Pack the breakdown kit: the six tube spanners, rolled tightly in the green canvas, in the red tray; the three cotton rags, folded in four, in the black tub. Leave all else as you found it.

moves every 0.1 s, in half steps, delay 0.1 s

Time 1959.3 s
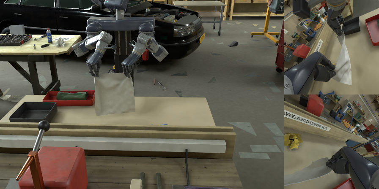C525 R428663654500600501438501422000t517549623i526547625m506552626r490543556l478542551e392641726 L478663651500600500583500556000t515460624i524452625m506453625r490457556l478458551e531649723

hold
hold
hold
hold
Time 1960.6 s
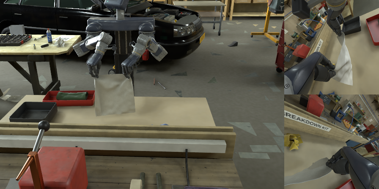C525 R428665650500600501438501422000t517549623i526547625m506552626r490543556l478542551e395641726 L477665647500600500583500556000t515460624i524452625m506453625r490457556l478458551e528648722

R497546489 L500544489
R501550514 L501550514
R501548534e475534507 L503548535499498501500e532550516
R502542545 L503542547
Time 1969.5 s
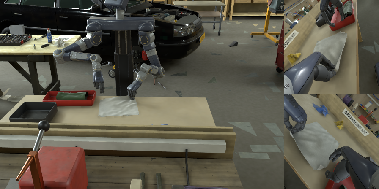C525 R425717717500600500528500404036t515521624i523572626m506573625r490541566l479539560e342665769 L481732713500600500582500557000t515460624i524451625m506453625r490457556l478458551e534712789

R499496501500488500500
R501498501500494500500
R501498501
hold
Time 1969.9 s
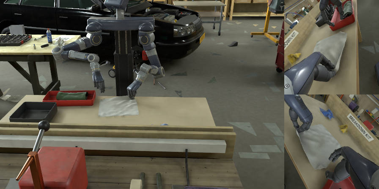C525 R425717717500600500536500407036t515521624i523572626m506573625r490541566l479539560e341663769 L481732713500600500582500557000t515460624i524451625m506453625r490457556l478458551e534712789

hold
hold
R503504503500496500500t500496500i500504499m500504500
R503510503500492500500
R506514503499488499500i500503500
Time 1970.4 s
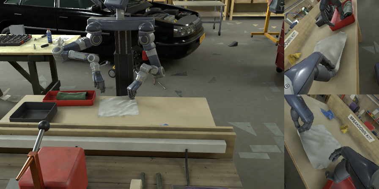C525 R425718717500600500539500408042t515519624i523575625m506576625r490541566l479539560e341663769 L481732713500600500582500557000t515460624i524451625m506453625r490457556l478458551e534712789

R506518503499486499500
R506518503500486500500e498490496
R506518503500486500500
R507518501499486501500
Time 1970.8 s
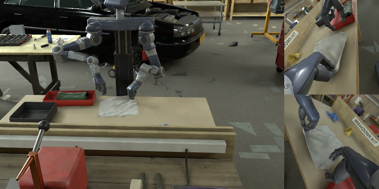C525 R426722717501600500549500413044t515518624i523576625m506577625r490541566l479539560e340662769 L481732713500600500582500557000t515460624i524451625m506453625r490457556l478458551e534712789

R506520503499486501500
R506518503500488500500
R503518503500490500500
R503520503
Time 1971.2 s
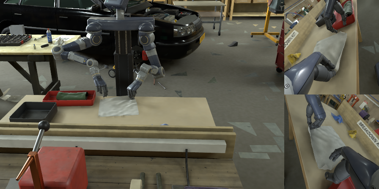C525 R427726717500600500557500418044t515518624i523576625m506577625r490541566l479539560e340662769 L481732713500600500582500557000t515460624i524451625m506453625r490457556l478458551e534712789

R503520503500496500500
R501520501
R500518500500498500500
R500518503
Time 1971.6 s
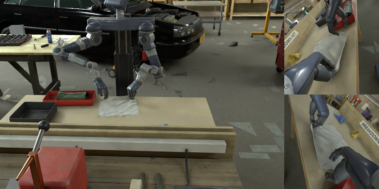C525 R427731717500600500559500419044t515518624i523576625m506577625r490541566l479539560e341664769 L481732713500600500582500557000t515460624i524451625m506453625r490457556l478458551e534712789

R500516503499498499500
R501512501
R501508501
hold
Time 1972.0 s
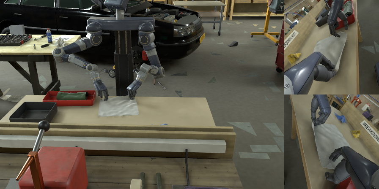C525 R428734717500600499559499420044t515518624i523576625m506577625r490541566l479539560e341666770 L481732713500600500582500557000t515460624i524451625m506453625r490457556l478458551e534712789

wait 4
Rt500506500i500495500m500495500
hold
Ri500495500m500495500
Rt500504500i500495500m500495500
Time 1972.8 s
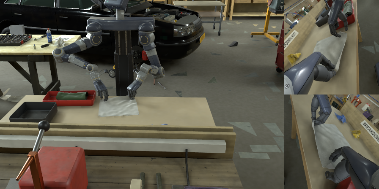C525 R427734717500600499559499419034t515522624i523572625m506572625r490541566l479539560e341666770 L481732713500600500582500557000t515460624i524451625m506453625r490457556l478458551e534712789

Rt500504500i500495500m500495500
Rt500504500i500495500m500495500
Rt500504500i500495500m500495500
Rt500504500i500495500m500495500
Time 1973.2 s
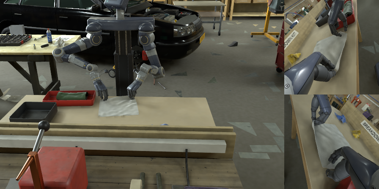C525 R427734717500600499559499419024t515527624i523566626m506566625r490541566l479539560e341666770 L481732713500600500582500557000t515460624i524451625m506453625r490457556l478458551e534712789

Rt500504500i500494500m500495500
Rt500504500i500494500m500495500
Rt500504500i500494500m500495500
Rt500504500i500494500m500495500
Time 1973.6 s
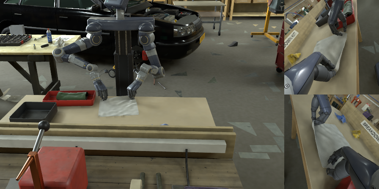C525 R427734717500600499559499419013t515532624i523559626m506560625r490541566l479539560e341666770 L481732713500600500582500557000t515460624i524451625m506453625r490457556l478458551e534712789

Rt500505500i500494500m500495500
Rt500505500i500494500m500495500
Rt500505500i500493499m500495500
Rt500505500i500494498m500495500
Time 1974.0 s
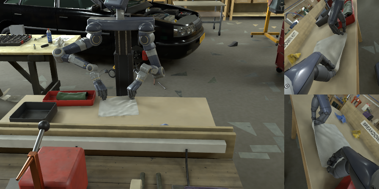C525 R427734717500600499559499419001t515537625i524552626m506554625r490541566l479539560e341666770 L481732713500600500582500557000t515460624i524451625m506453625r490457556l478458551e534712789

Rt500506500m500495500
Rt500508499m500494499
Rt500510497i498497499m500496498
Rt502520493i497492497m499492495r500500498l500501498
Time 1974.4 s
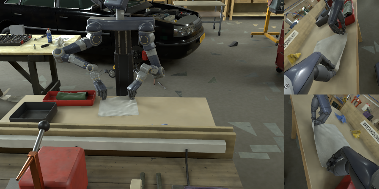C525 R428734717500600499559499419000t515538626i525549625m506550626r490541566l479539560e341666770 L481732713500600500582500557000t515460624i524451625m506453625r490457556l478458551e534712789

Rt503527488i496488495m499488493r500500497l501500497
Rt503527488i496488495m499487493l501500497
Rr500500497l501500497
Rt503520490m502492495r500500497
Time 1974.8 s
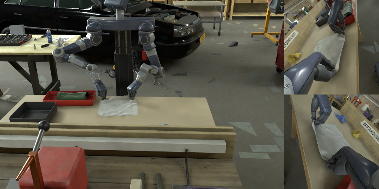C525 R427734717500600500559499419000t515548623i526546624m503546624r490541563l479539557e341666770 L481732713500600500582500557000t515460624i524451625m506453625r490457556l478458551e534712789

Rl500500498
Rm500491494r499500497l500500498
Rl500500498
Rr500501497l500501498
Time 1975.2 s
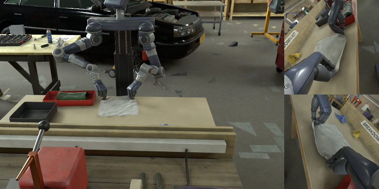C525 R428734717500600499559499419000t518550622i527547625m506545624r490540559l479539554e341666770 L481732713500600500582500557000t515460624i524451625m506453625r490457556l478458551e534712789

hold
Rl500501499
Rr499501499l500501499
hold
Rr500501499l500501499
Rr500501499
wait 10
R499496501
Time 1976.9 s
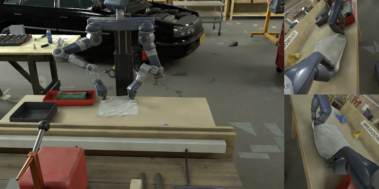C525 R427734717500600500559499419000t518550622i527547625m506545624r490543556l478542551e341666770 L481732713500600500582500557000t515460624i524451625m506453625r490457556l478458551e534712789

R499492501500502500500
R500488500501504501500
R501486501501506501500
R501486501500506500500
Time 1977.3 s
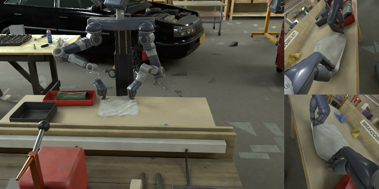C525 R427732717500600500557500418000t518550622i527547625m506545623r490543556l478542551e341665770 L481732713500600500582500557000t515460624i524451625m506453625r490457556l478458551e534712789

R500486500500506500500
R500486500500506500500
R501488501500504500500
R501490501499504501500
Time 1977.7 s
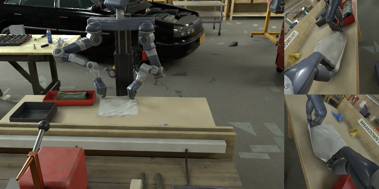C525 R427729717500600501554500416000t518550622i526547625m506545623r490543556l478542551e341666770 L481732713500600500582500557000t515460624i524451625m506453625r490457556l478458551e534712789

hold
hold
hold
R499498501
hold
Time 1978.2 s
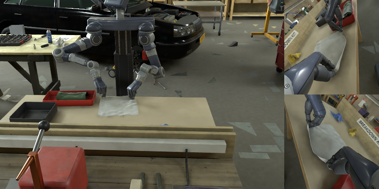C525 R427728717500600500553500415000t518550622i526547625m506545623r490543556l478542551e341666770 L481732713500600500582500557000t515460624i524451625m506453625r490457556l478458551e534712789

hold
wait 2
R497504506490498493500
R493508510481494485500
R492506512477494484500
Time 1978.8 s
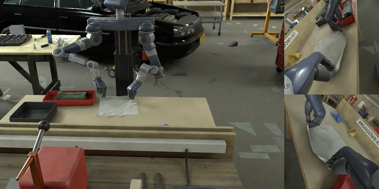C525 R427729717503600495554494416000t518550622i526547625m506545623r490543556l478542551e339668777 L481732713500600500582500557000t515460624i524451625m506453625r490457556l478458551e534712789

R493506510478494485500
R496504507487496491500
hold
hold
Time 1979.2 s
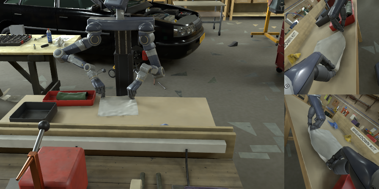C525 R426730718512598483555479419000t518550622i526547625m506545623r490543556l478542551e338672788 L481732713500600500582500557000t515460624i524451625m506453625r490457556l478458551e534712789

hold
hold
hold
R501498501499500501500t499511494i495493497m499497498r500500501l500499501
Rt498494500i498504500m500510501r500499504l501499504
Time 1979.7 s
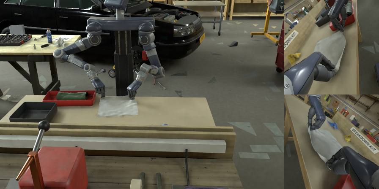C525 R426730718512598483555479419000t518550622i527547625m506545623r490543556l478542551e338672787 L481732713500600500582500557000t515460624i524451625m506453625r490457556l478458551e534712789

Rt497480502i498517501m500519502r500498508l501498507
Rt498476503i498517500m501521503r500499505l500499504
R500500503t498471504i499514500m501525504
Rt499486501i499508499m500511501r500500502l500500502
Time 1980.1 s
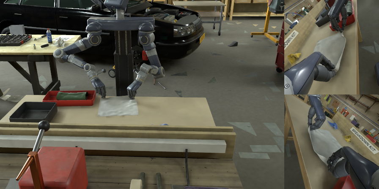C525 R426730718512598483556479419016t515532624i524562626m506563625r490541563l478540557e338672788 L481732713500600500582500557000t515460624i524451625m506453625r490457556l478458551e534712789

Rt500497500m500502500
Rt500503500r500500502
Rm500497500r500500502l501500501
hold
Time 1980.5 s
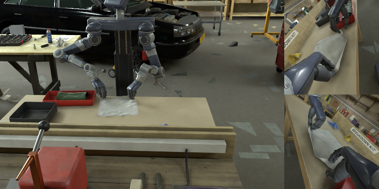C525 R426730718512598483556479419026t515526624i523568625m506567625r490541566l479540559e338672788 L481732713500600500582500557000t515460624i524451625m506453625r490457556l478458551e534712789

hold
hold
R500494500503500503500
R500488500507500504500
R503484500509500505500e497466456
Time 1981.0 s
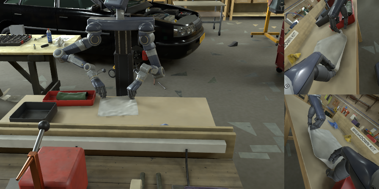C525 R426729718510598485556482419026t515526624i523568625m506567625r490541566l479540559e338670785 L481732713500600500582500557000t515460624i524451625m506453625r490457556l478458551e534712789

R504480498510500507500e499462450
R506478497512500508500
R506478497510500507500
R507480495507500507500
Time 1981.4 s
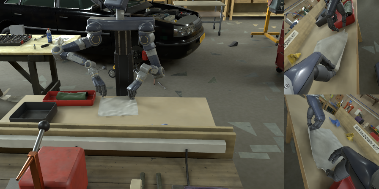C525 R426725717505600493556492418026t515526624i523568625m506567625r490541566l479540559e338662775 L481732713500600500582500557000t515460624i524451625m506453625r490457556l478458551e534712789

R507482495506500505500
R507482495507500504500
R507484495507500504500
R506488497504500504500
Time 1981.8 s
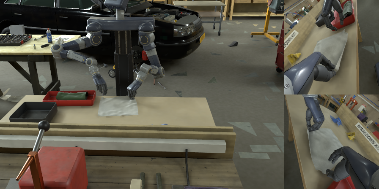C525 R427721716501600499557498418026t515526624i523568625m506567625r490541566l479540559e340657768 L481732713500600500582500557000t515460624i524451625m506453625r490457556l478458551e534712789

R504492498503500503500
hold
hold
hold
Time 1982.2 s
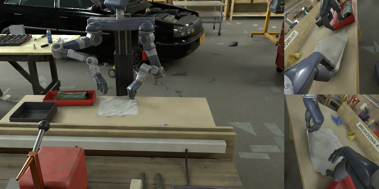C525 R428720716500600500557500418026t515526624i523568625m506567625r490541566l479540559e340656766 L481732713500600500582500557000t515460624i524451625m506453625r490457556l478458551e534712789

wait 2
R499502504500498500500t500502500m500499500
R496506507500496500500t501509498i500497500m500496499r500500498l500500499
R493508510500494500500t500503500i500499500m500499500r500499500l500499500
R493510510500494500500t501509498i500495499m500495499r500500498l500500499
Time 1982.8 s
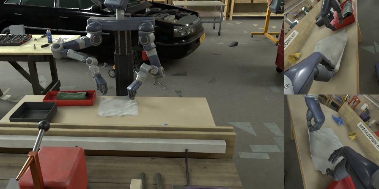C525 R427722717500600500559500419019t516532623i523566625m506565625r490540565l479539559e339655767 L481732713500600500582500557000t515460624i524451625m506453625r490457556l478458551e534712789

R493512510500494500500t499496501i500500501m500501501r500500501l500500501
R493514510500492500500
R495514512499492501500i500502501
R495512512499494501500m500501500
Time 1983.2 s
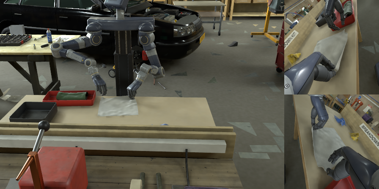C525 R425725719500600500563500422022t515529624i523566626m506565625r490540566l479539559e338655769 L481732713500600500582500557000t515460624i524451625m506453625r490457556l478458551e534712789

R495512509500494500500t500499500
R496516507
R499516504500498500500
R501516501
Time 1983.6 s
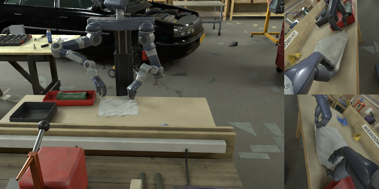C525 R424728720500600500565500424023t515528624i523566626m506566625r490540566l479539560e338656771 L481732713500600500582500557000t515460624i524451625m506453625r490457556l478458551e534712789

R501518501
R500518503500498500500
R500516503
R501514501
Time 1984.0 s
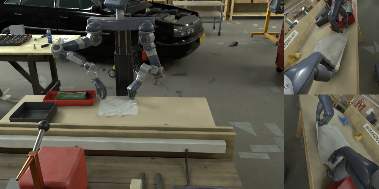C525 R424732720500600500566500425023t515528624i523566626m506566625r490540566l479539560e338658771 L481732713500600500582500557000t515460624i524451625m506453625r490457556l478458551e534712789

R501510501
R501506501
hold
hold
